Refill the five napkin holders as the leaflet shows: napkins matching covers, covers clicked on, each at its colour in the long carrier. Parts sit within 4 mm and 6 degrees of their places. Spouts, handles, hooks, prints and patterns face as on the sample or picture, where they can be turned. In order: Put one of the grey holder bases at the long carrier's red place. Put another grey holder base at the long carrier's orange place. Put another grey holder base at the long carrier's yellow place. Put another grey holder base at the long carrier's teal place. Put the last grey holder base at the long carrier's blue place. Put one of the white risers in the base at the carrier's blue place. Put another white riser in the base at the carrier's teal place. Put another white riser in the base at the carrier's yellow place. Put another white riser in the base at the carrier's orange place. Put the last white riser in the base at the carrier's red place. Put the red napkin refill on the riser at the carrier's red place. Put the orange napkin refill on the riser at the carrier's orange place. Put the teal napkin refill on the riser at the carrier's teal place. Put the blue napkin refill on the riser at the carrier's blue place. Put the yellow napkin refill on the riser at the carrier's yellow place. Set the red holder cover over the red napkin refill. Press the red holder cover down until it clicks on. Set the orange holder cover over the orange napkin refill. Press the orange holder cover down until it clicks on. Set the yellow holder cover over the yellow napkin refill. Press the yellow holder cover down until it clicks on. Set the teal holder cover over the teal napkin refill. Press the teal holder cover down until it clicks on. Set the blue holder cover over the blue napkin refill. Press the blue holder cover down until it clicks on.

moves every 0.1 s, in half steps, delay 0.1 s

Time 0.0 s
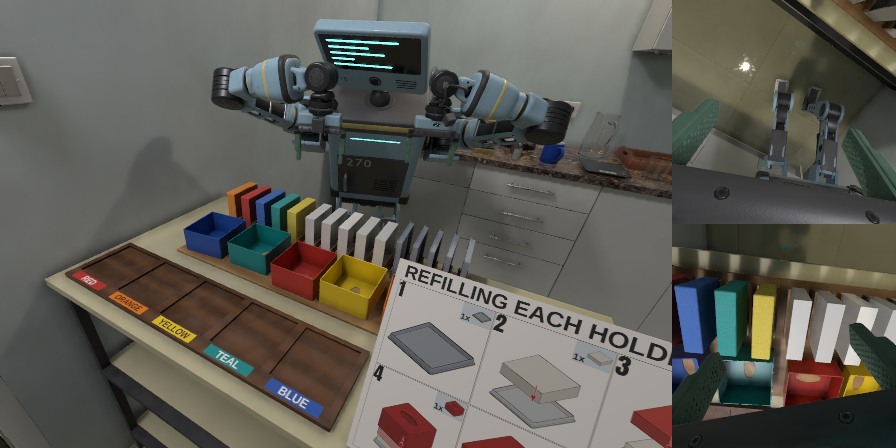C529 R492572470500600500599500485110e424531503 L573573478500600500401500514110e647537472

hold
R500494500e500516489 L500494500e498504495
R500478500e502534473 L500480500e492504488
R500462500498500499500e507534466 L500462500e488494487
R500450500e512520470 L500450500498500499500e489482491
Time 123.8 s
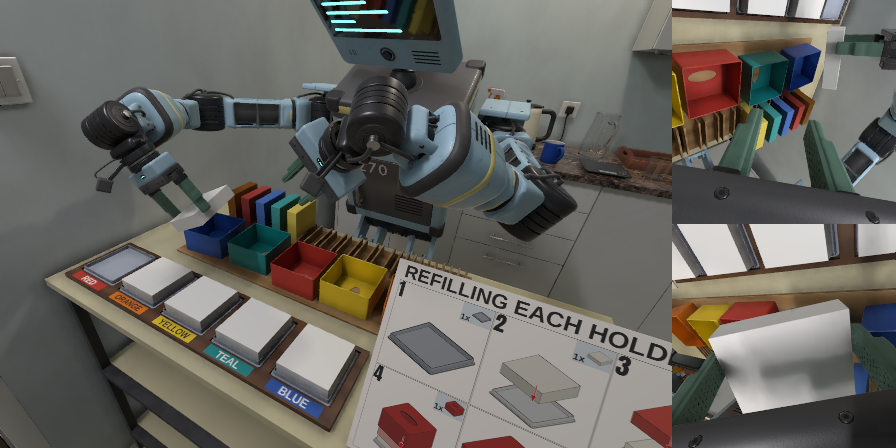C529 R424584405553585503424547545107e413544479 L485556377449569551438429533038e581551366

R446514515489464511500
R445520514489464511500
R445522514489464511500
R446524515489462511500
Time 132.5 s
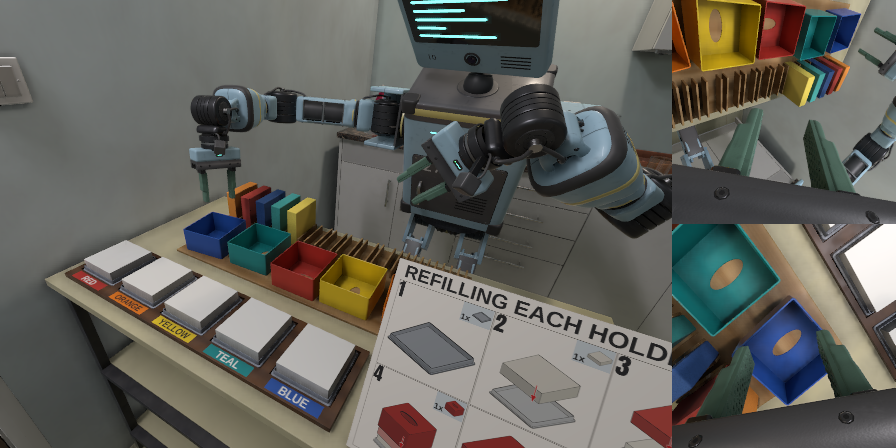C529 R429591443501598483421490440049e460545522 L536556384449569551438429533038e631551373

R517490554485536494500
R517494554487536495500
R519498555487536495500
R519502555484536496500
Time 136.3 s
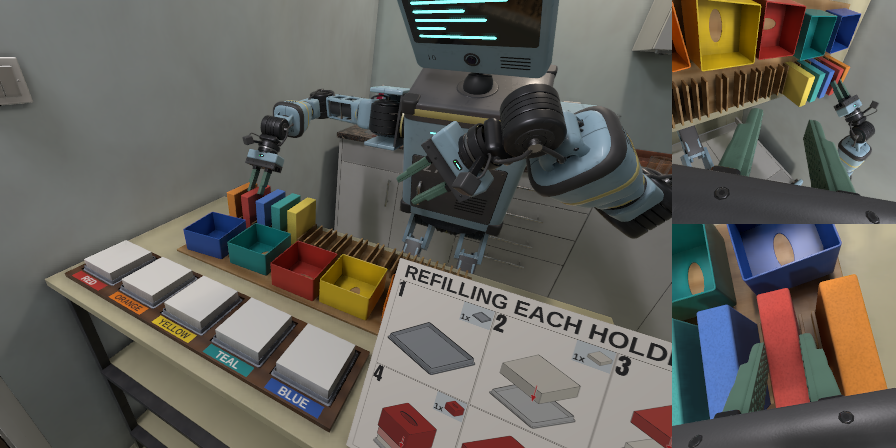C529 R442605484476584451411501546028e491549578 L536556384449569551438429533038e631551373

R500418500e502506501
R500400500e498500499
R499394497501500503500e489494491
R485408483502500505500e472490478
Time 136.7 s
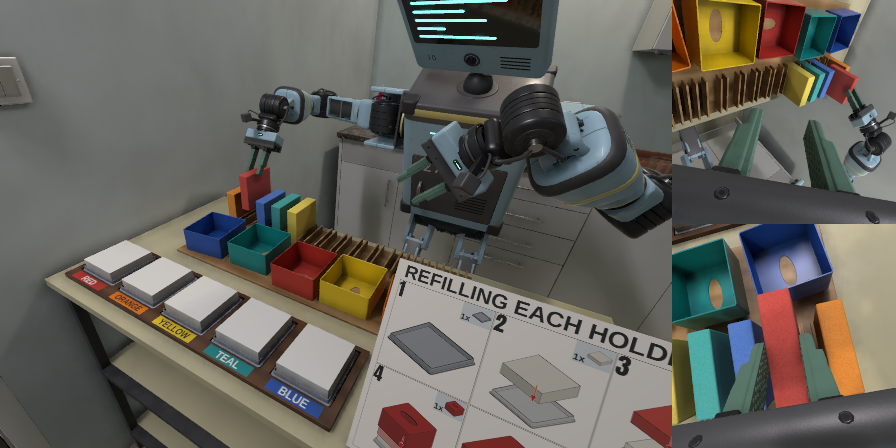C529 R442586484476584451411501546028e492550578 L536556384449569551438429533038e631551373

R466432467503500508500e454490460
R442466446507502514500e438490440
R423486430510502519500
R416500421511500522500
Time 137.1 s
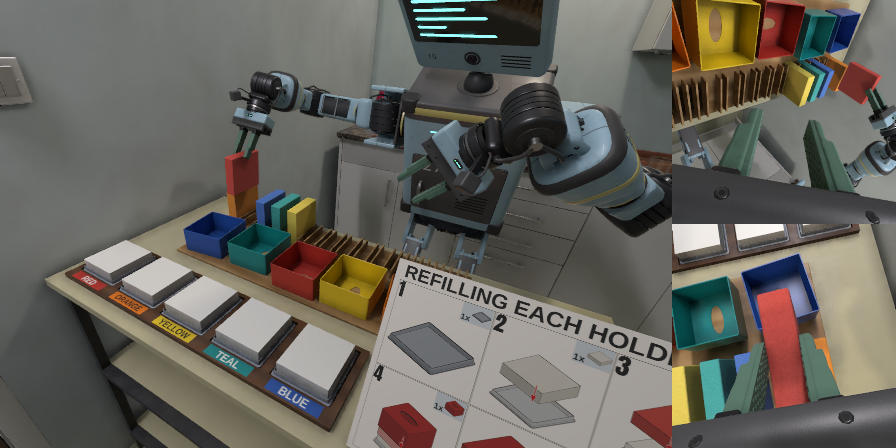C529 R433574476469584455412492547028e483548570 L536556384449569551438429533038e631550373

R414504418511500522500
R416504421511500522500
R416504421510500523500
R413508422510502523500
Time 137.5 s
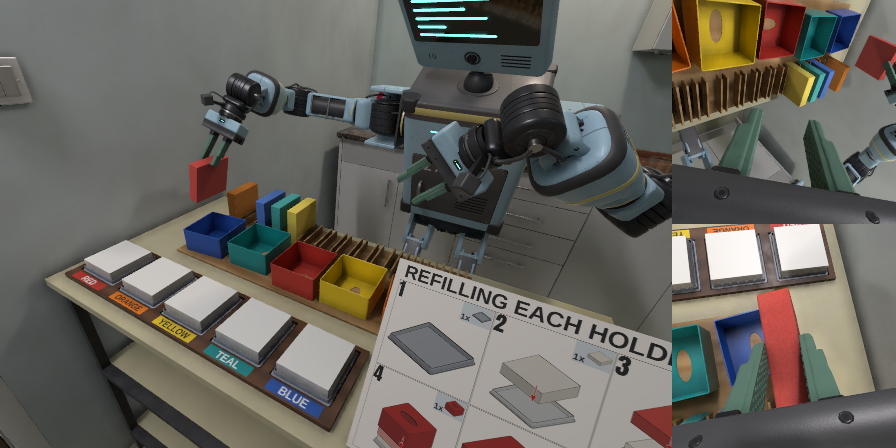C529 R414574459457582462414475545028e469545551 L536556384449569551438429533038e631550373

R415516423509502521500
R415524423509500521500
R417530423511500522500
R417532423511500522500
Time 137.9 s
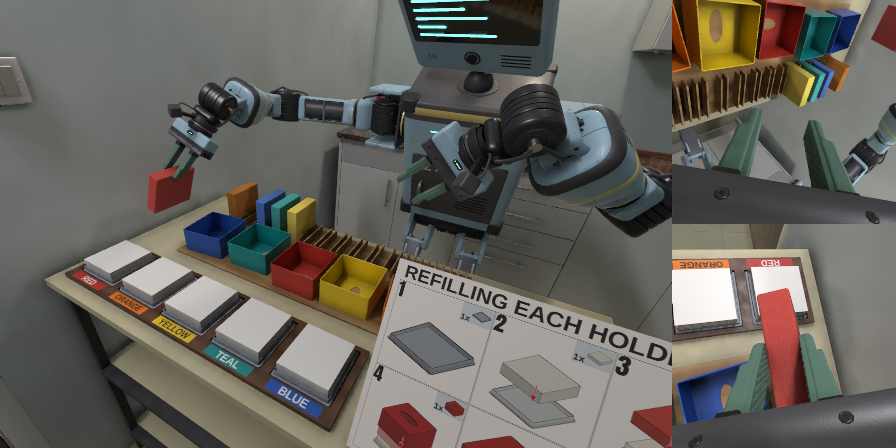C529 R396577442445577468419460543028e462545531 L536556384449569551438429533038e631550373

R418532424511500522500e492506391
R421532427509500521500
R426526433509500521500
R435532442510500519500
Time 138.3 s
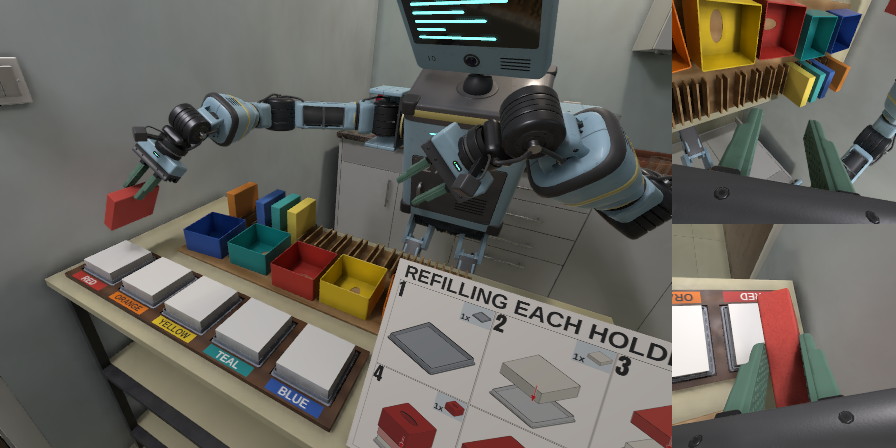C529 R379584426434570473426446540028e460547507 L536556384449569551438429533038e631551373

R444544452510500519500
R463552470508500518500
R481552488507500516500
R493540501504500510500
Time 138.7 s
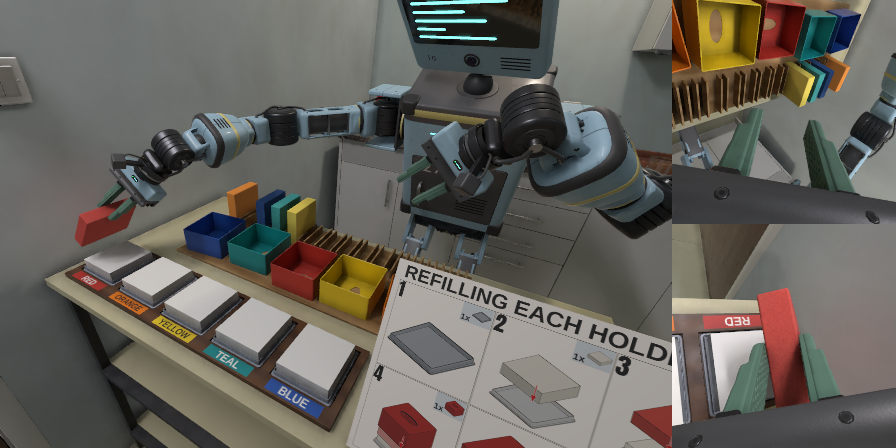C529 R370593417426563478433435536028e464552485 L536556384449569551438429533038e631551373

R497522503502500505500
hold
hold
hold
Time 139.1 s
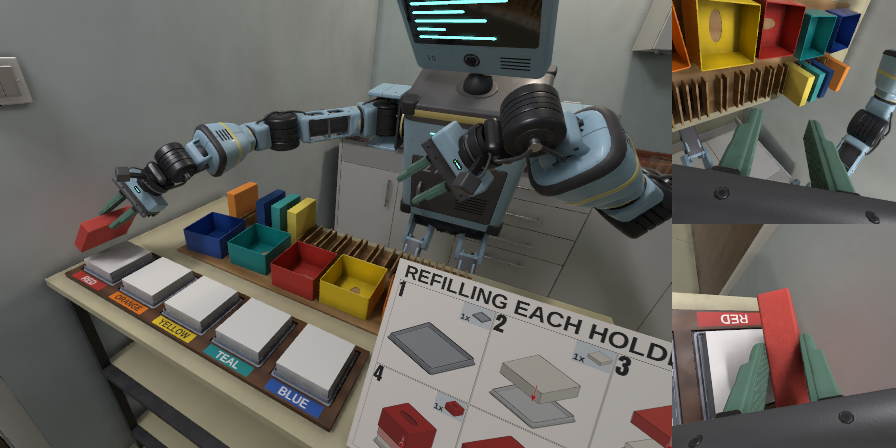C529 R369597417424561479436432535028e465555484 L536556384449569551438429533038e631551373

hold
R502508501
R502514501
R502524501502500501500
R503526499
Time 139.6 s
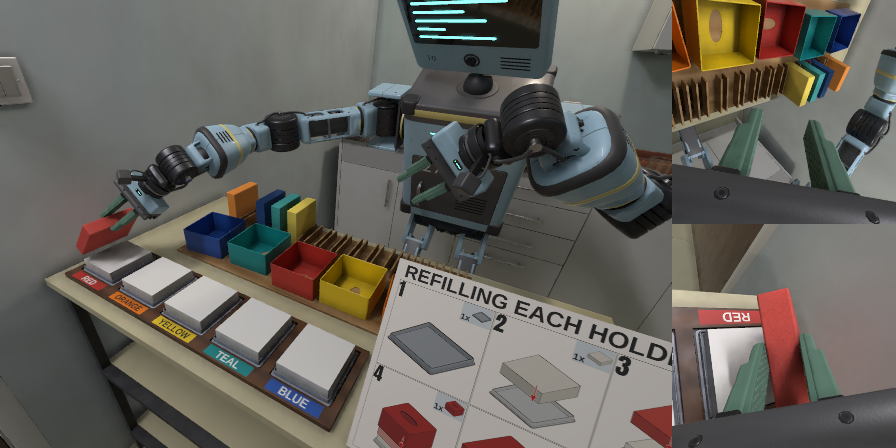C529 R369599418424561479436432535028e465556484 L536556384449569551438429533038e631551373

R503522499
R500514500
hold
R500502500501500498535
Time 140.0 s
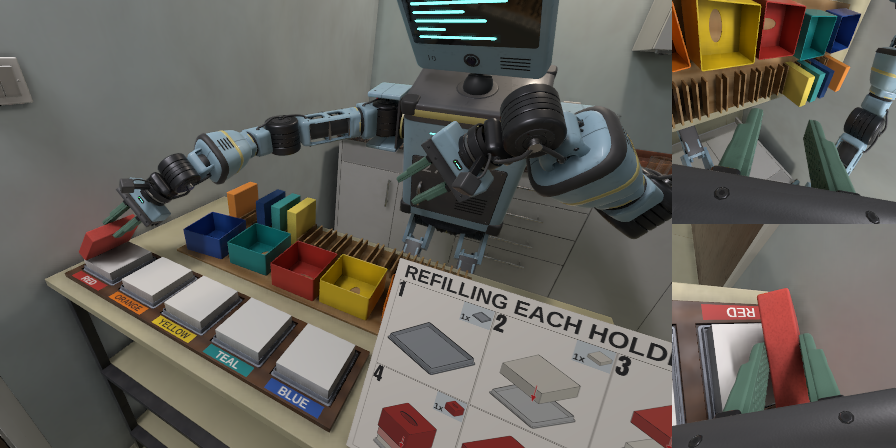C529 R369603417423561479436431534028e465558483 L536556384449569551438429533038e631551373

hold
R500500500
hold
hold
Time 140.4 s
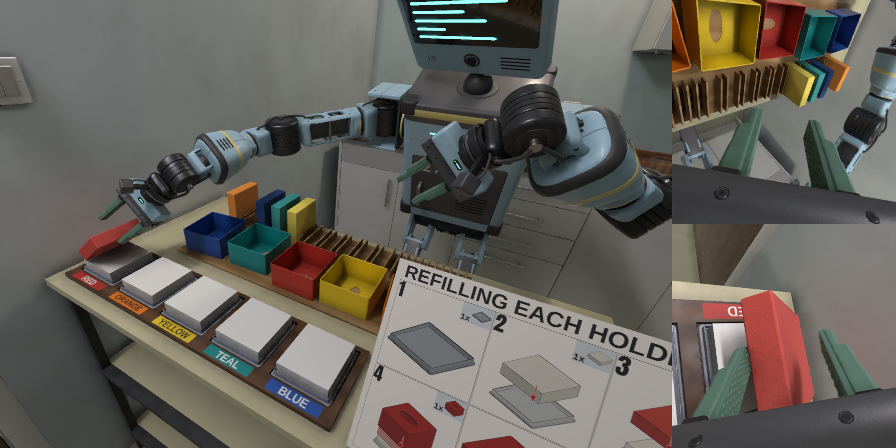C529 R369603417424562479435432534063e466558482 L536556384449569551438429533038e631551373

hold
R500502500
R506512496
R514524493
R519538490
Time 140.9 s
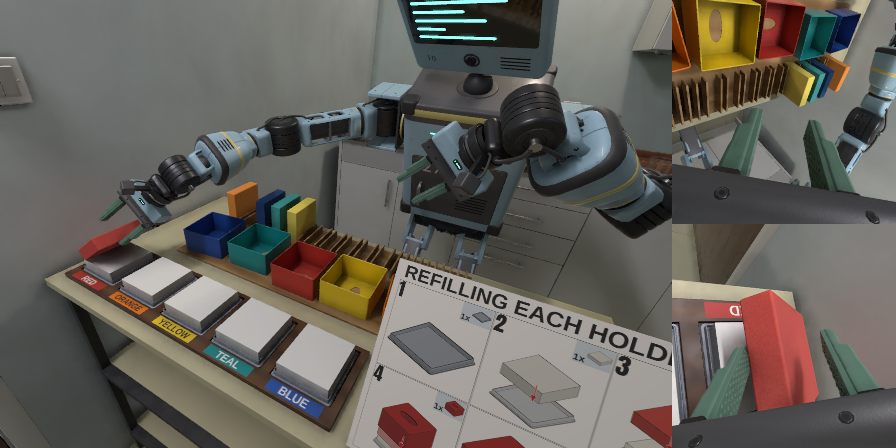C529 R370605417424562479435432534063e466558482 L536556384449569551438429533038e631551373

R521548491
R525548486
R526538484
R522526487
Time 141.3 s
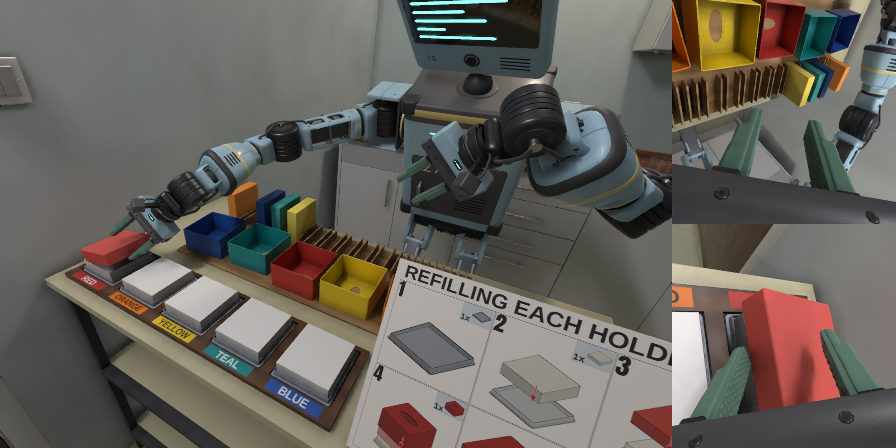C529 R375614414424561479435432534063e466562482 L536556384449569551438429533038e631551373

R514514493
R502506501
R491502505
R483500510
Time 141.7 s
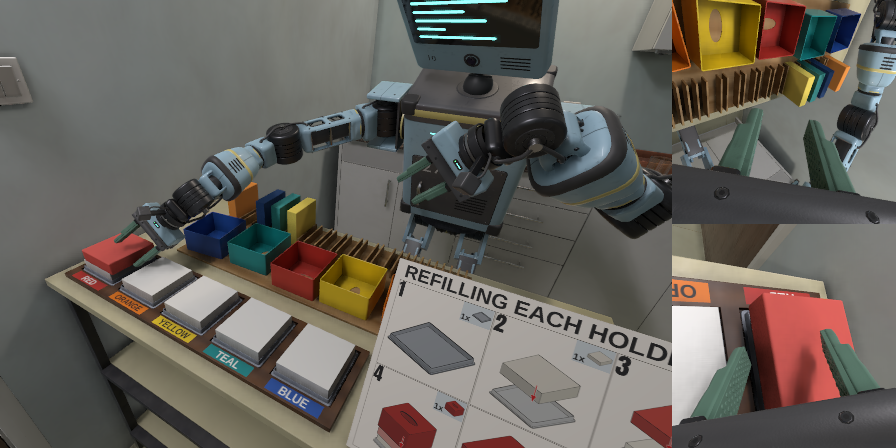C529 R377617413424561479435432534063e467564482 L536556384449569551438429533038e631551373

R480500511
R484500509
R491498505
R503486499
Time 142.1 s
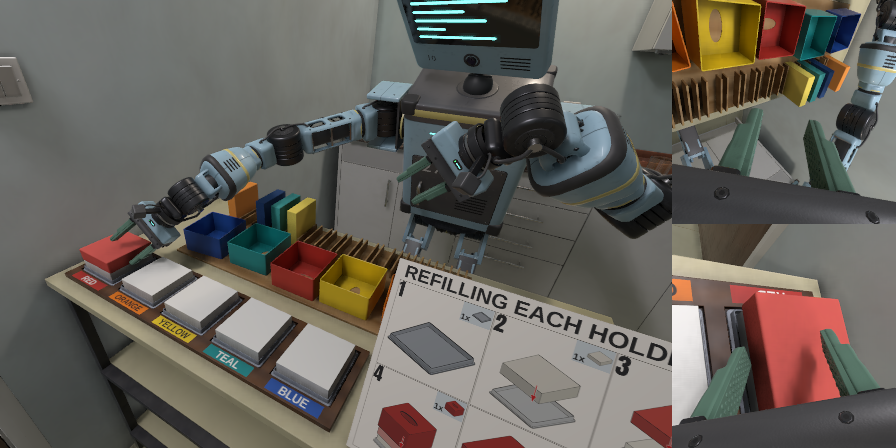C529 R374617415424562479435432534063e467564481 L536556384449569551438429533038e631551373

R511468494
R520448487
R526436489
R524432499499500497500
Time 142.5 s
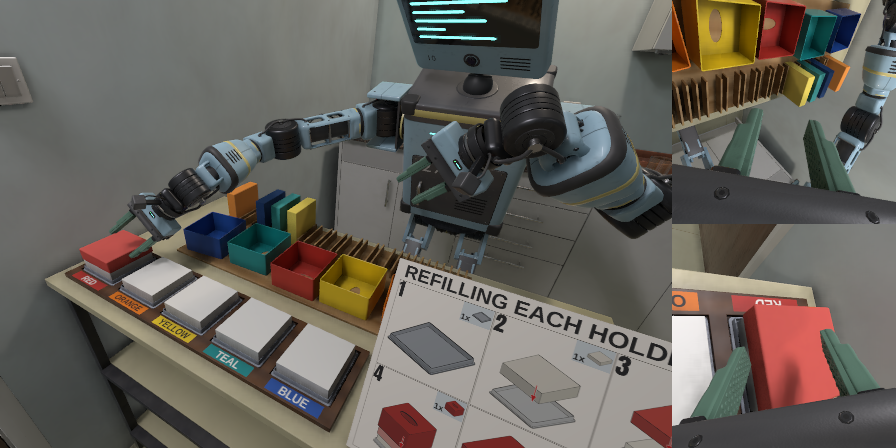C529 R377609414424561479435432534063e466561484 L536556384449569551438429533038e631551373

R523436518498500495500
R534450550496502488500
R549468582496502479500e479466612
R558476597495502474500
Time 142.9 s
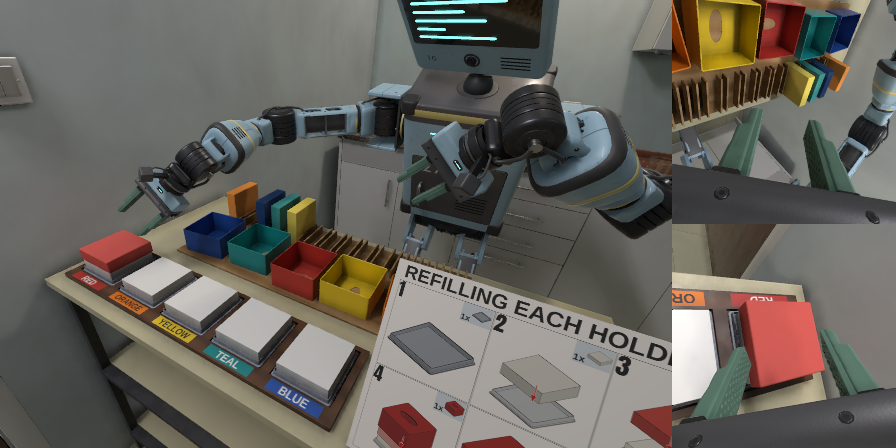C529 R384597420428566479432437536063e461554496 L536556384449569551438429533038e631551373

R562478598495502474480
R563480596497502475500
R561478596495504474500
R562484598495504474500
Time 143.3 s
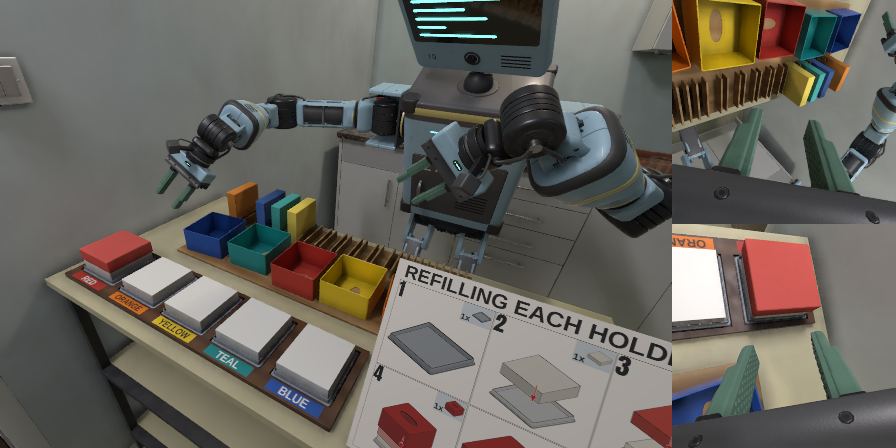C529 R397592441440577477422451539043e460549522 L536556384449569551438429533038e631551373

R562490598495502474500
R562498598496502473500
R564506599496502473500
R564508599495502474500e542498593
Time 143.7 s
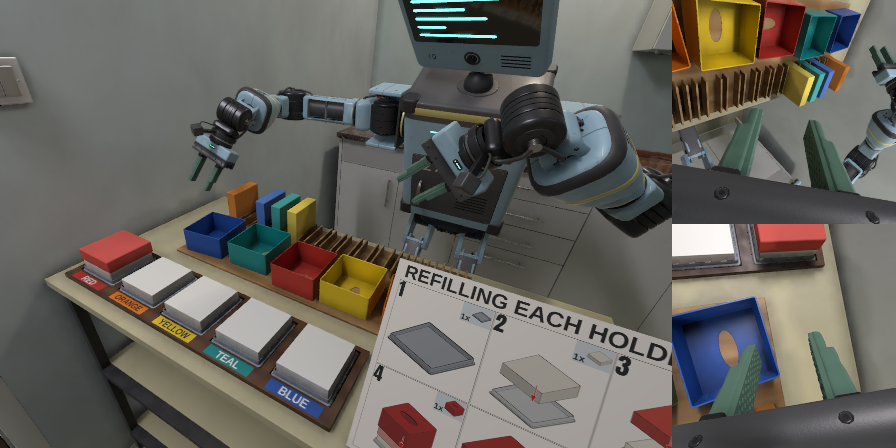C529 R410590462455586475415468543043e465546543 L536556384449569551438429533038e631551373

R562508598495502474500e551500587
R561510596496502473500e552504579
R557510588495502474500e552500568
R543514565495504474500
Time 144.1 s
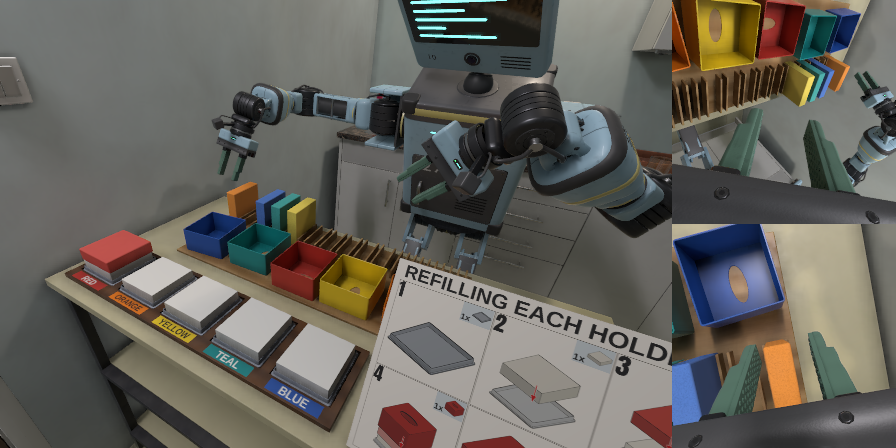C529 R424592482471592472412486545043e476546563 L536556384449569551438429533038e631551373

R528520542496502477500
R514516519498502484500
R505510504499502491500
R500504500500500496500
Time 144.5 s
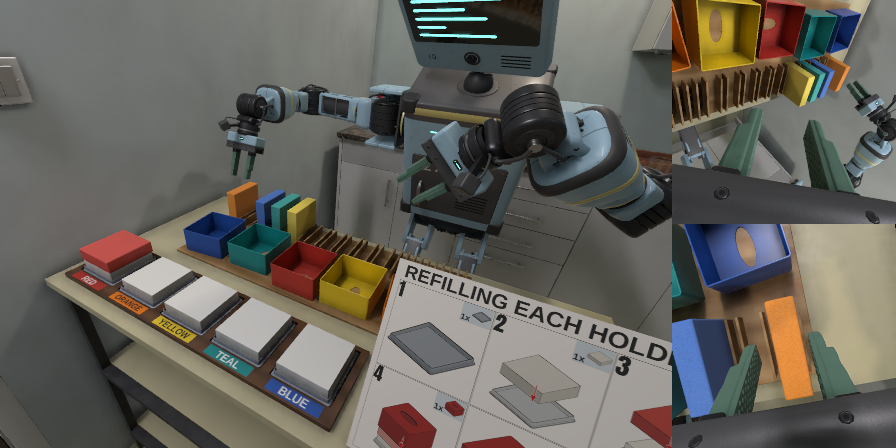C529 R429595490483594470412499547043e482546570 L536556384449569551438429533038e631551373

hold
hold
hold
R499514502
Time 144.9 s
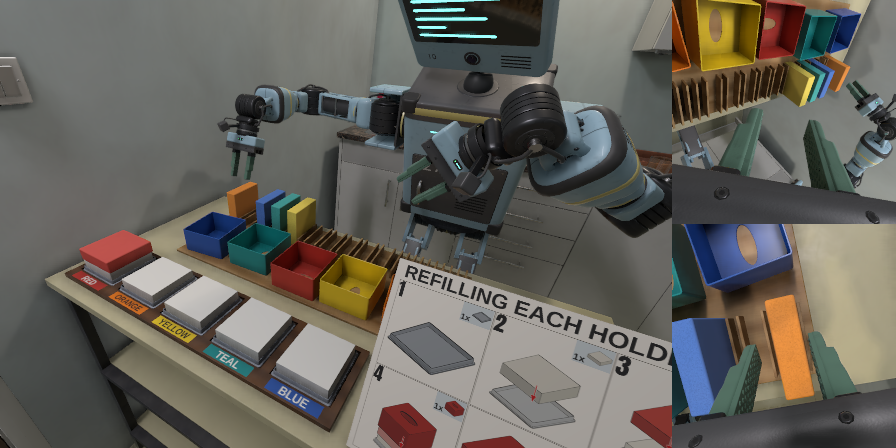C529 R429595490484594470411500546043e482546570 L536556384449569551438429533038e631551373

R499530504499502502500
R499540504
R499544502
R500540500
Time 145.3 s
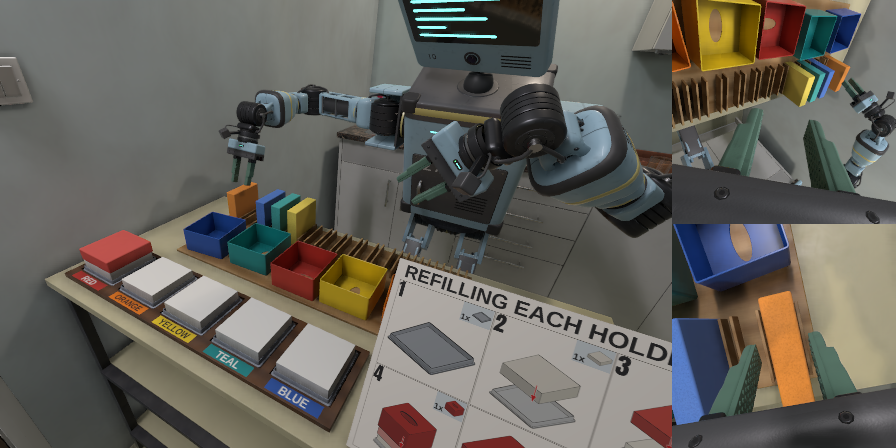C529 R429602491483594470412499547043e483546570 L536556384449569551438429533038e631551373

R500530500
R500518500
hold
R500502500
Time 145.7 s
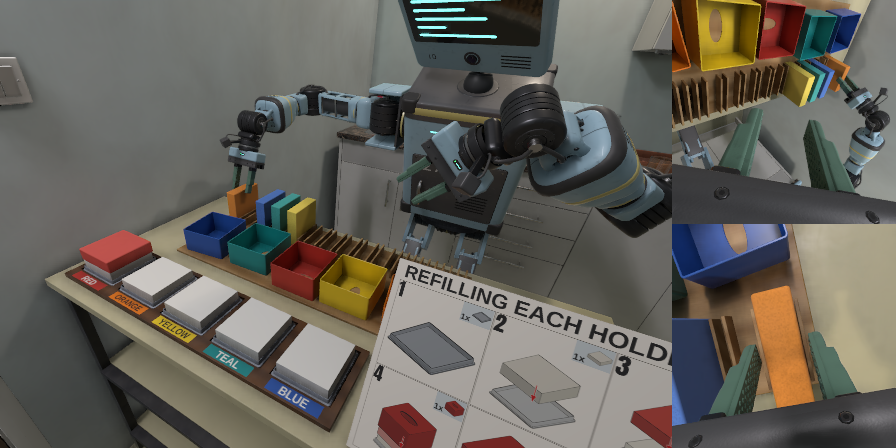C529 R429607491483594470412499547043e482545570 L536556384449569551438429533038e631551373

R500500500500500500483
hold
hold
hold
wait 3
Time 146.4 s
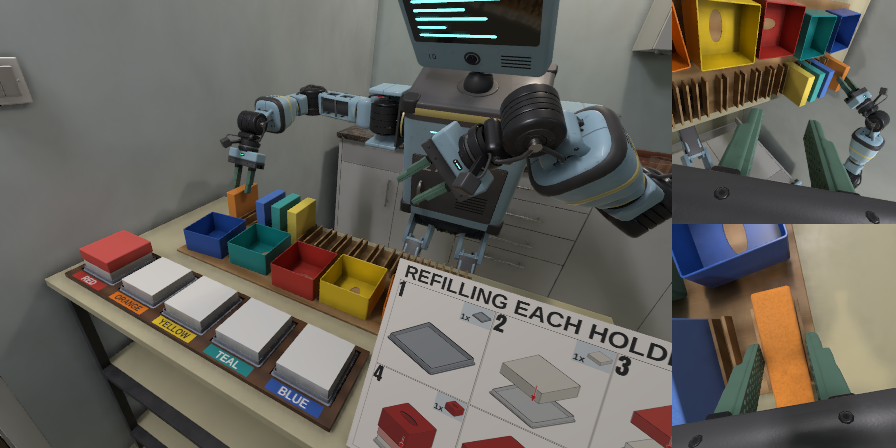C529 R429607491483594470412499547032e482545570 L536556384449569551438429533038e631551373

hold
R500498500500500500495
R500486500e503508503
R500468500
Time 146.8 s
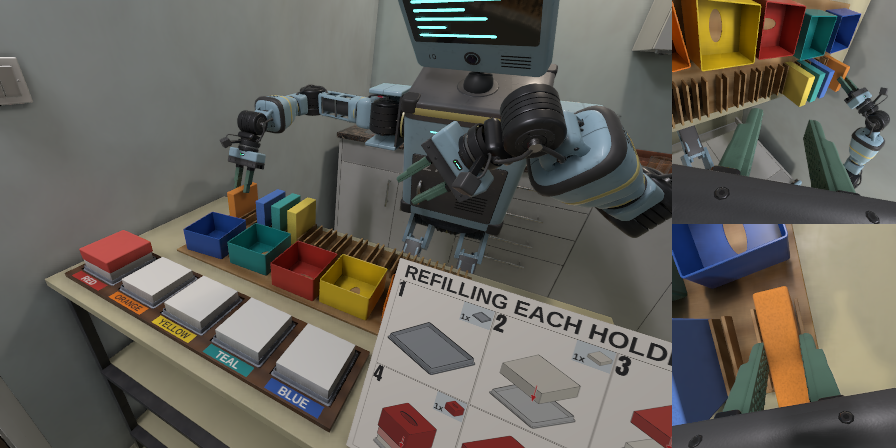C529 R429607491483594470412499547028e482545570 L536556384449569551438429533038e631551373

R500442500
R500418500
R500400500
R499394497e488502487
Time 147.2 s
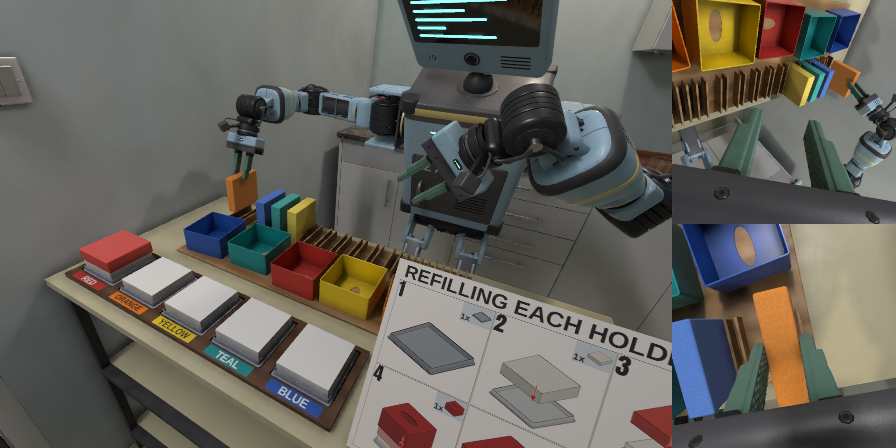C529 R429593491483594470412499547028e483546570 L536556384449569551438429533038e631551373

R494410478501500503500
R488432454503500508500
R478462426507500514500
R472488404510500519500
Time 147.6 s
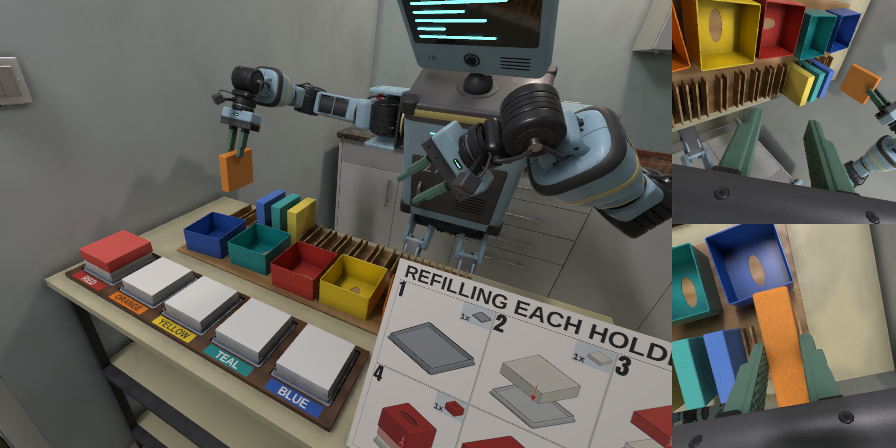C529 R427575484480594471412495547028e478545565 L536556384449569551438429533038e631551373

R470500393511500520500
R468502392511500522500
R467502390511500522500
R469502390511500522500e462498390
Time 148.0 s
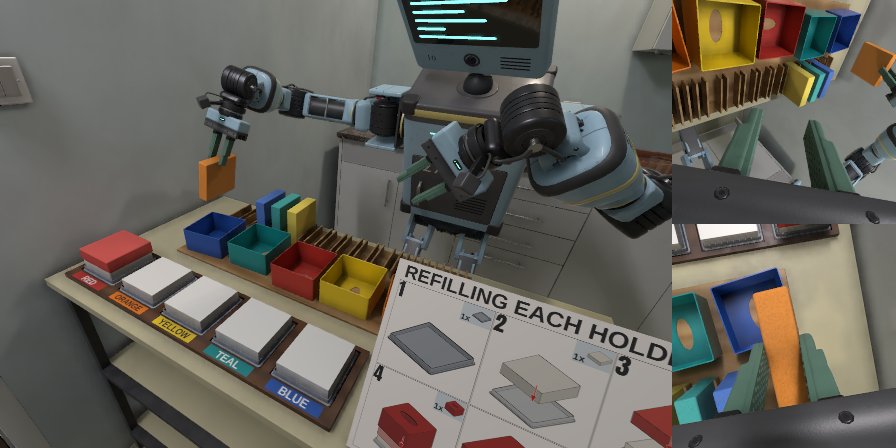C529 R420575462466592479414478546028e466545545 L536556384449569551438429533038e631551373

R469508390509500521500
R467512394509500521500
R469526395511500522500
R469528395511500522500
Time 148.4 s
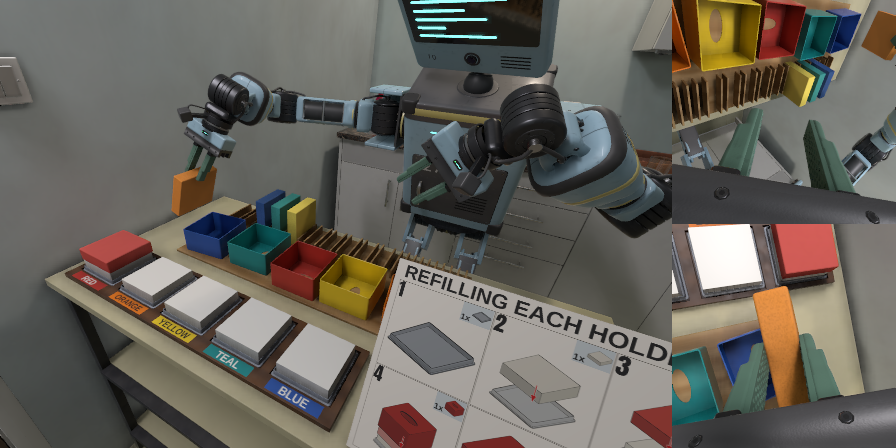C529 R413577438453587487418463543028e460545521 L536556384449569551438429533038e631551373

R469532395509500521500
R468532397509500521500
R470532397511500522500
R471532402511500522500
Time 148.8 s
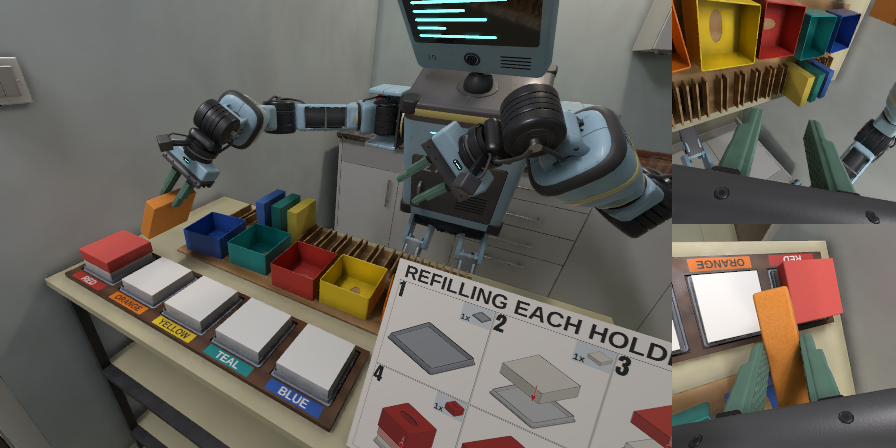C529 R407583416440580493425448540028e461548496 L536556384449569551438429533038e631551373

R476540419510500519500
R481546445508498518500
R487550473507498516500
R492546493506500511500
